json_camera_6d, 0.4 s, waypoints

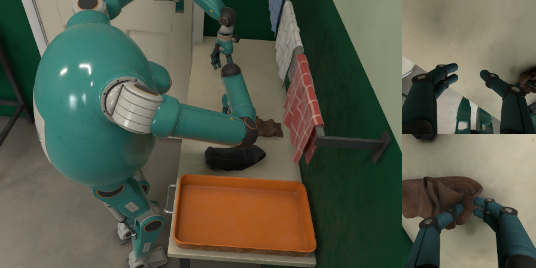R 140 -52 1384, 14 69 71, -98 1 19, 17, tips 0 -18 146, 12 16 146, -12 16 147. L 90 -278 1470, -3 69 72, 60 59 -54, 40, tips 0 29 146, 12 -28 146, -12 -28 147. Base. Camera 1760, 4 -69 -72
{"right": {"position": [0.140, -0.052, 1.384], "rotation": [-0.120, 0.720, -0.683, -0.983, 0.012, 0.186], "gripper": 0.017, "thumb": [0.000, -0.018, 0.146], "index": [0.012, 0.016, 0.146], "middle": [-0.012, 0.016, 0.147]}, "left": {"position": [0.090, -0.278, 1.470], "rotation": [0.798, -0.417, 0.436, 0.602, 0.589, -0.539], "gripper": 0.040, "thumb": [0.000, 0.029, 0.146], "index": [0.012, -0.028, 0.146], "middle": [-0.012, -0.028, 0.147]}, "base": [0.000, 0.000, 0.000]}

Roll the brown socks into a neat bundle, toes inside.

{"right": {"position": [0.144, -0.049, 1.385], "rotation": [-0.119, 0.719, -0.685, -0.979, 0.028, 0.200], "gripper": 0.000, "thumb": [0.000, -0.012, 0.146], "index": [0.012, 0.010, 0.147], "middle": [-0.012, 0.008, 0.147]}, "left": {"position": [0.090, -0.278, 1.470], "rotation": [0.797, -0.417, 0.436, 0.603, 0.588, -0.539], "gripper": 0.041, "thumb": [0.000, 0.030, 0.146], "index": [0.012, -0.028, 0.146], "middle": [-0.012, -0.028, 0.147]}, "base": [0.000, 0.000, 0.000]}
